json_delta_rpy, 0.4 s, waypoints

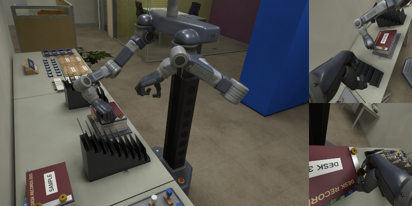R 445 86 94, 0 0 -100, -70 71 0, 20, tips 17 23 107, 17 71 108, 6 44 74, -10 40 66, -22 39 59. L 313 294 317, 0 -1 -100, -81 59 -1, 23, tips 17 -20 106, 17 -73 108, 6 -43 74, -10 -40 66, -21 -39 60. Base. Camera 745 1070 795, -45 -74 -49, -87 48 6

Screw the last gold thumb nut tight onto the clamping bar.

{"right": {"position": {"x": 0.5, "y": -1.0, "z": -0.4}, "rotation": {"roll": -0.2, "pitch": 0.1, "yaw": -1.5}, "grip": 0.13, "thumb": {"thumb_x": 0.0, "thumb_y": 5.0, "thumb_z": 0.0}, "index": {"index_x": 0.0, "index_y": -5.0, "index_z": 0.0}, "middle": {"middle_x": 0.0, "middle_y": -0.1, "middle_z": -0.6}, "ring": {"ring_x": 0.0, "ring_y": -0.2, "ring_z": 0.0}, "little": {"little_x": 0.5, "little_y": -0.2, "little_z": -0.6}}, "left": {"position": {"x": -0.4, "y": -0.9, "z": 0.4}, "rotation": {"roll": 0.1, "pitch": 0.0, "yaw": 0.0}, "thumb": {"thumb_x": -0.6, "thumb_y": -0.3, "thumb_z": 0.1}, "index": {"index_x": 0.1, "index_y": 0.1, "index_z": 0.2}, "middle": {"middle_x": 0.0, "middle_y": -0.4, "middle_z": -0.7}, "ring": {"ring_x": -0.1, "ring_y": 0.4, "ring_z": -0.2}, "little": {"little_x": 0.3, "little_y": 0.0, "little_z": 0.1}}}
